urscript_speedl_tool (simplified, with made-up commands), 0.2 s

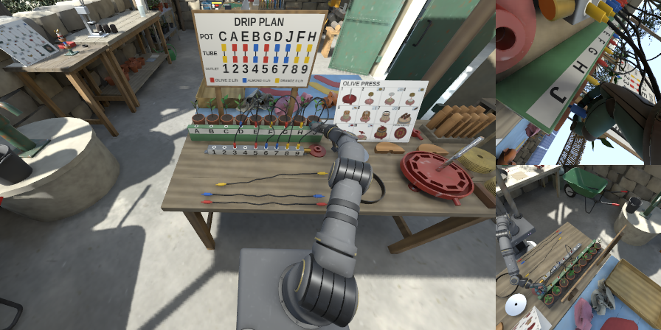R 347 540 729, 28 27 92, -96 -2 29, 0, tips 11 32 92, 15 45 93, 6 37 53. Base. Head 1 50. Camera 1491, 0 77 64, 100 0 0

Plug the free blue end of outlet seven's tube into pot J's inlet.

speedl(in_tool([-0.019, 0.002, -0.002, 0.00, 0.00, 0.00]), a=5)
rq_move(232)
set_thumb([0.004, -0.039, 0.005])
set_index([-0.004, 0.041, 0.001])
set_middle([0.000, 0.000, 0.015])
set_base([-0.001, 0.002, 0.00])
set_head([0.00, 0.00])
